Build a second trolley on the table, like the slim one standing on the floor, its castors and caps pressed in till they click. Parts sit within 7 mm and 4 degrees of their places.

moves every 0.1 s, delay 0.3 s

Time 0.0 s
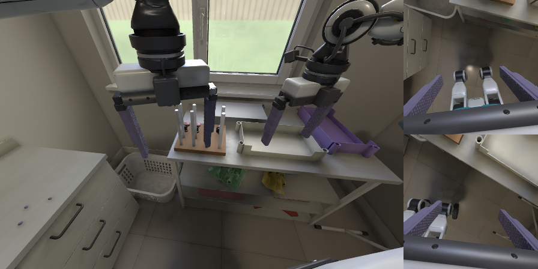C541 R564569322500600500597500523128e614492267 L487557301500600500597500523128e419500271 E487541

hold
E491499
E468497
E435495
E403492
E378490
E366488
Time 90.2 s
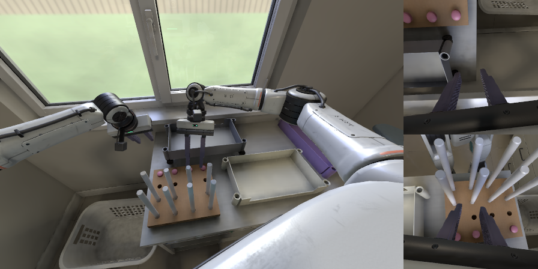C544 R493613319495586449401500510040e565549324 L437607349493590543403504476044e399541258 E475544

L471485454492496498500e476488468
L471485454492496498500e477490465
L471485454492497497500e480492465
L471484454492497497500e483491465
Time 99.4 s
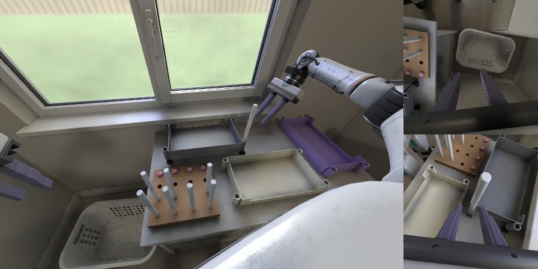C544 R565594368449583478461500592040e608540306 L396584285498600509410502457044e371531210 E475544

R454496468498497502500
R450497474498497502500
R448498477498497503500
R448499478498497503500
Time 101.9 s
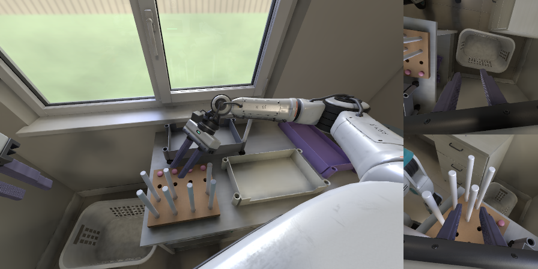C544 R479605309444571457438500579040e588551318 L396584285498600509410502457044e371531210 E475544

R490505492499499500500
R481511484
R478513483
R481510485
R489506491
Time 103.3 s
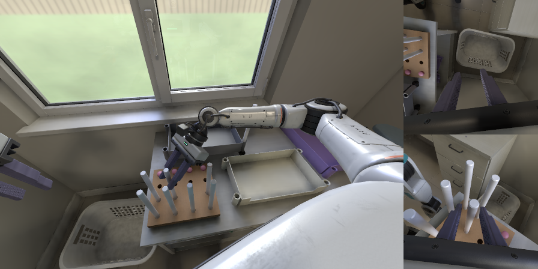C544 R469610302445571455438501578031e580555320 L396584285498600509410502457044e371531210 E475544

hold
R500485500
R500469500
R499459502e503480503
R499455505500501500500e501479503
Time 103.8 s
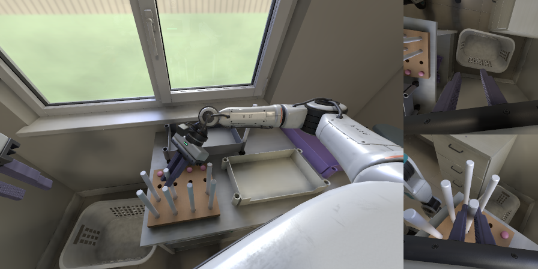C544 R469610302445571455438501578015e580555320 L396584285498600509410502457044e371531210 E475544

R496452511500502501500e499479503
R494452517500503501500
R490455525499504500500
R488461533499506500500
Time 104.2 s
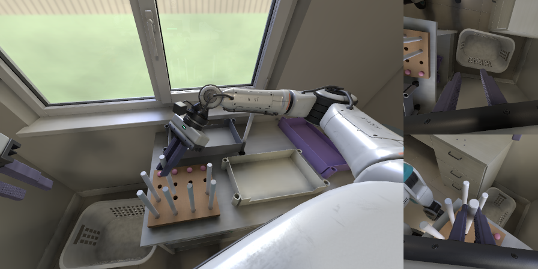C544 R469592304444571456439500579015e581548321 L396585285498600509410502457044e371531210 E475544

R486469539500506501500
R484476545500506501500
R483482548500507500500
R482488550501507500500
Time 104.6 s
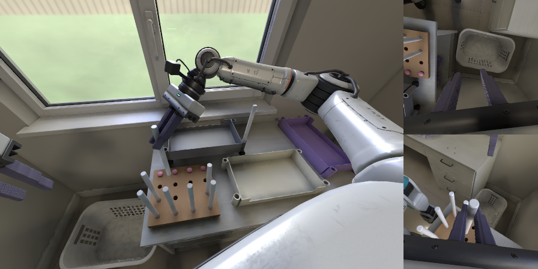C544 R465573316441570460445501583015e577540323 L396585285498600509410502457044e371531210 E475544

R482493551501508500500
R484500548501508500500
R488509537502507500500
R492516523502505500500
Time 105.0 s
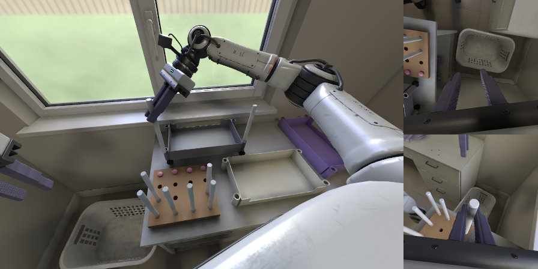C544 R458566335438570464451501587015e566536325 L396585285498600509410502457044e371531210 E475544

R496513511501503500500
hold
hold
R501500500
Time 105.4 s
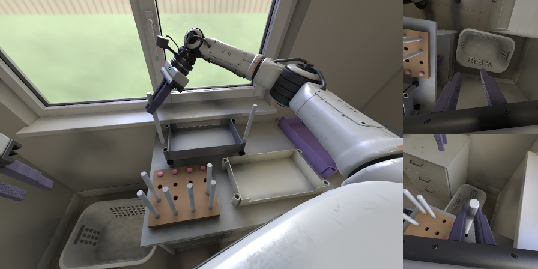C544 R453570351435570471460500592015e556535326 L396585285498600509410502457044e371531210 E475544

R501503500
R500519500
R500535501
R501532501
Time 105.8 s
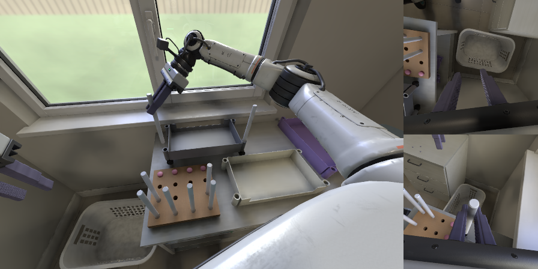C544 R453571351435571472461500592015e556536326 L396585285498600509410502457044e371531210 E475544

R501520500
R500515499
R499516500
R500517500
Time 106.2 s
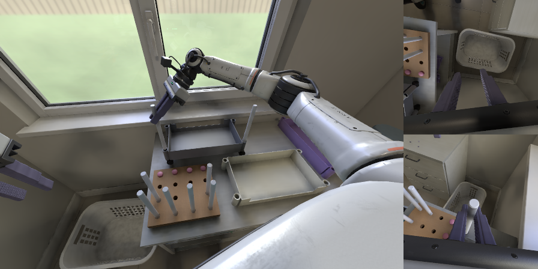C544 R453583352435570472461500592015e557541326 L396585285498600509410502457044e371531210 E475544

R500515500
R500509500
R500503500
hold
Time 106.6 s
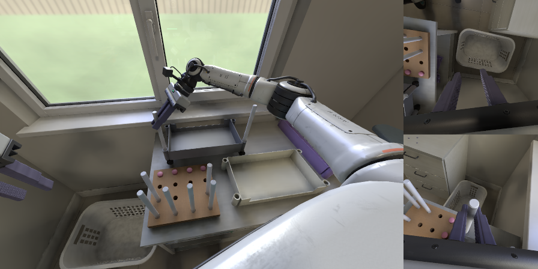C544 R453589351435570472461500592015e557545325 L396585285498600509410502457044e371531210 E475544

hold
R500500500
hold
hold
hold
R500500500500500500524
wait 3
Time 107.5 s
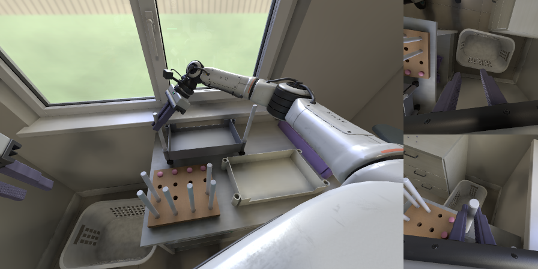C544 R453590352435570472461500592015e557546325 L396585285498600509410502457044e371531210 E475544

R504498502
R516494507
R526489511
R529487511
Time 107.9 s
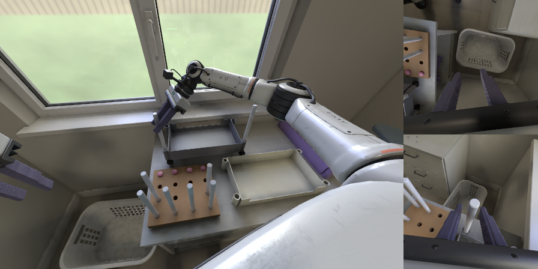C544 R453590352435570472461500592039e557546325 L396585285498600509410502457044e371531210 E475544

R526490505500499501500
R520499493499497502500
R513510479497494503500
R507519465497493504500
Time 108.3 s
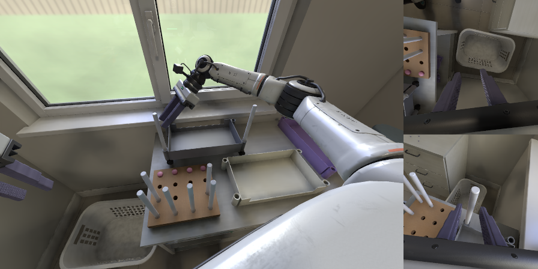C544 R462586355435570472461500592039e563544325 L396585285498600509410502457044e371531210 E475544

R502524457497493505500
R499526455497493505500
R497527456497494504500
R496528456497494503500
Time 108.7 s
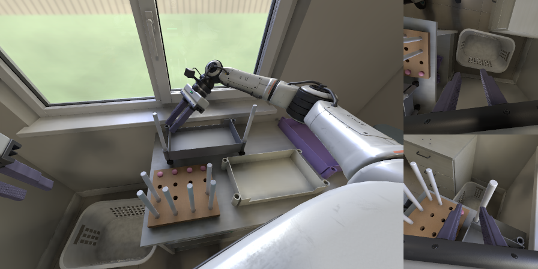C544 R469590347434567466454500589039e572548324 L396585285498600509410502457044e371531210 E475544

R495528455498494504500
R492527456497494505500
R490525459497494504500
R486521466498495503500
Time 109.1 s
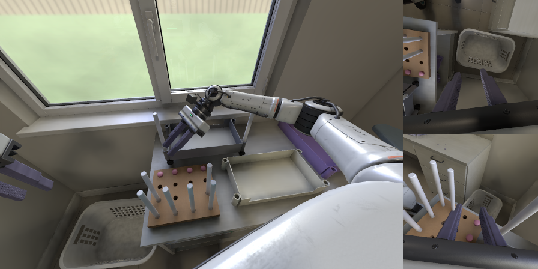C544 R467602327433561457446501584039e578557320 L396585285498600509410502457044e371531210 E475544

R487515477499497502500
R493507489
hold
hold
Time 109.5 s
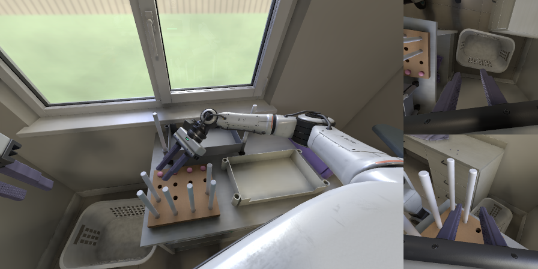C544 R463613310434555449439500579039e577565318 L396585285498600509410502457044e371531210 E475544

hold
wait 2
R491507493500499500500
R481512486
R478513482
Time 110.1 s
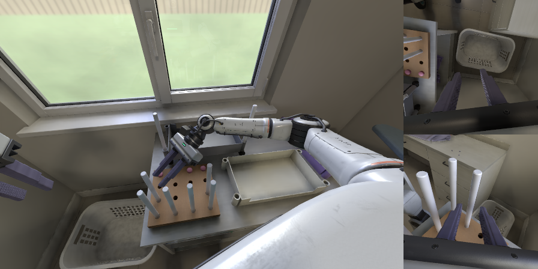C544 R461614307434554448438500579039e576566318 L396585285498600509410502457044e371531210 E475544

R481511484
R489507491
hold
hold
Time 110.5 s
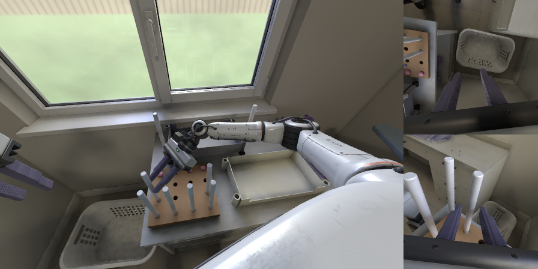C544 R455618302435554448437500578039e570569318 L396585285498600509410502457044e371531210 E475544

R500500500500500500461
hold
hold
hold
hold
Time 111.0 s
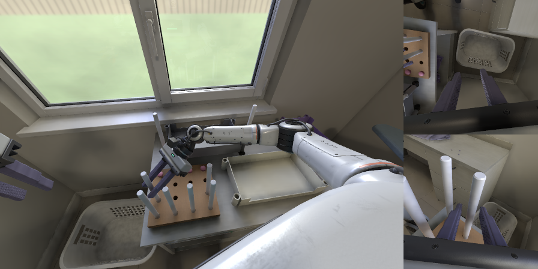C544 R452620299434554448438500578039e568570318 L396585285498600509410502457044e371531210 E475544

hold
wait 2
R500484500
R500468501
R499458505500502500500
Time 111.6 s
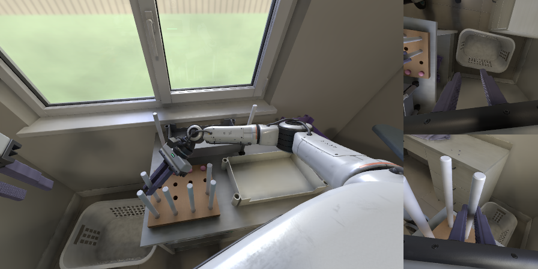C544 R452620299434554448438500578015e568570318 L396585285498600509410502457044e371531210 E475544

R497454509499504500500
R495452518499507500500
R493453527500510500500
R491457535500512500500
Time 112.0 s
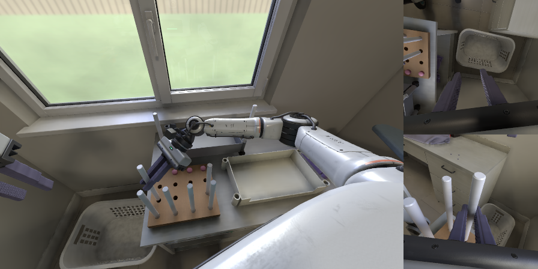C544 R451609300434555449439500579015e570564320 L396585285498600509410502457044e371531210 E475544

R490462541500514500500
R490467546500515501500
R490472549500515501500
R490478551500515500500
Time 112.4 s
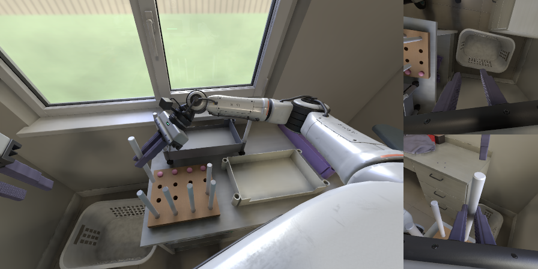C544 R449589312427555459451500587015e571554323 L396585285498600509410502457044e371531210 E475544

R491483554500516500500
R494489556500516500500
R497494558500516500500
R499497558500516500500
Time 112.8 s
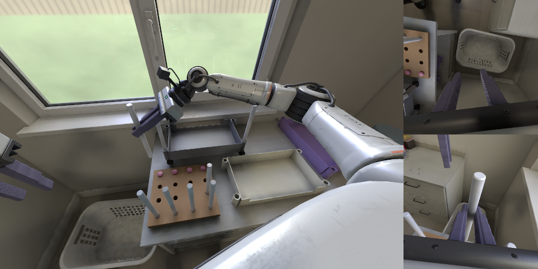C544 R444576333420554476471501596015e569547324 L396585285498600509410502457044e371531210 E475544

R501500558501516500500
R503502558501517500500
R504504559500518500500
R505506558501518500500
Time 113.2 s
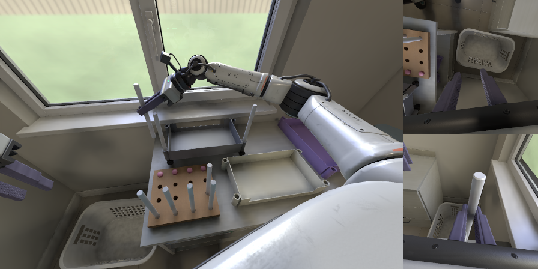C544 R443573358416555495495502600015e565543325 L396585285498600509410502457044e371531210 E475544

R505508555501518500500
R504513545501516500500
R503516532501512500500
R501511517
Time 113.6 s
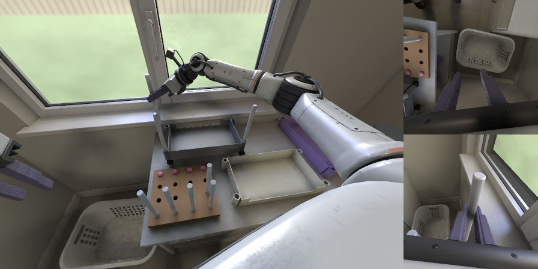C544 R445574384418555517520501598015e559542326 L396585285498600509410502457044e371531210 E475544

R500504505500502500500
hold
hold
hold
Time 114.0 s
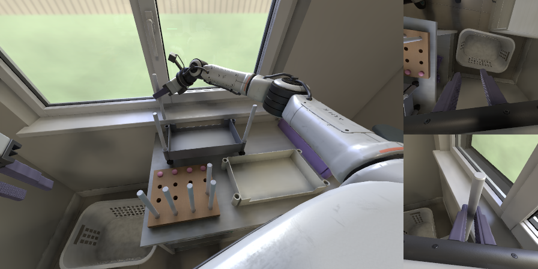C544 R446579398422554531537500593015e553543326 L396585285498600509410502457044e371531210 E475544

hold
R501520500
R501538500
R500535500501499500500
R500520500
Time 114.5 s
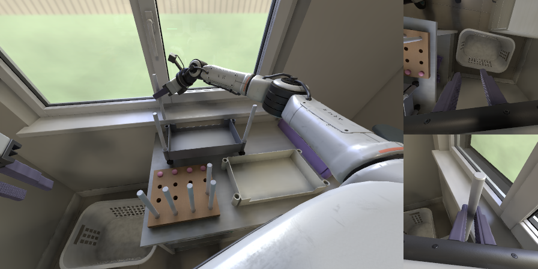C544 R446580398422554531538500593015e553543326 L396585285498600509410502457044e371531210 E475544

R500514500
R500516499
R500517500
R501516500
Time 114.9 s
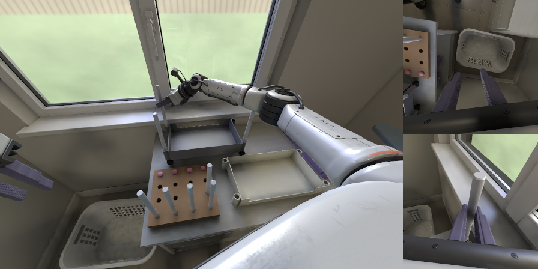C544 R446593398422554531537500593015e552550325 L396585285498600509410502457044e371531210 E475544

R500509500
R500503500499501499500
hold
hold
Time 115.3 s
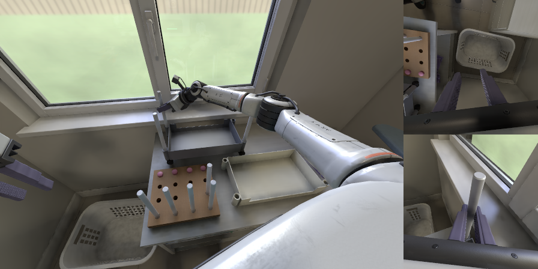C544 R446600398422554531537500593015e551554324 L396585285498600509410502457044e371531210 E475544

hold
R501503499500499500524
hold
hold
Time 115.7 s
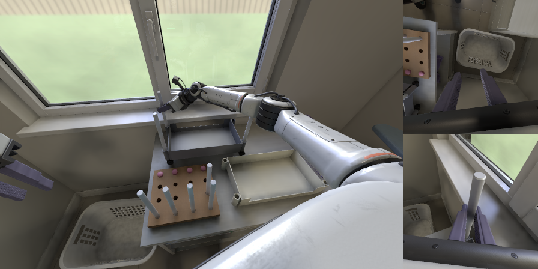C544 R446600399422554532538500593015e551554324 L396585285498600509410502457044e371531210 E475544

hold
hold
hold
hold
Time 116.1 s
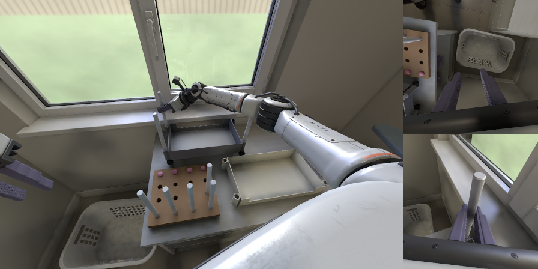C544 R446600399422554531537500593015e551554324 L396585285498600509410502457044e371531210 E475544

R509495496
R521489491
R530486489
R531486486
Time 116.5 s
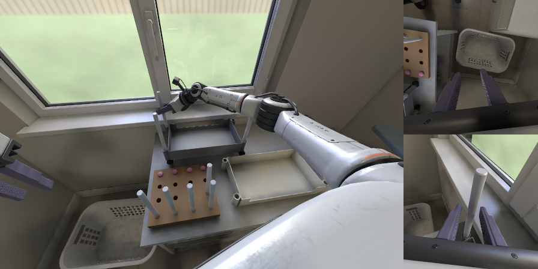C544 R446601398422554531537500593039e551555324 L396585285498600509410502457044e371531210 E475544

R531493478500496499500
R531501468500492497500
R529508460499488497500
R527513456499486496500
